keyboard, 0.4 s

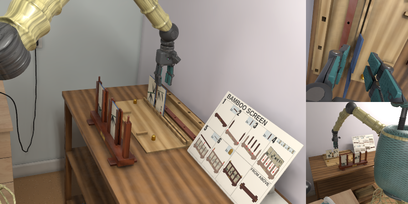R 115 660 1627, 0 100 0, -91 0 -40, 40. Base. Camera 849, 4 43 90, 99 -10 0

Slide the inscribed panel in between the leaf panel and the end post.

> f43 x28
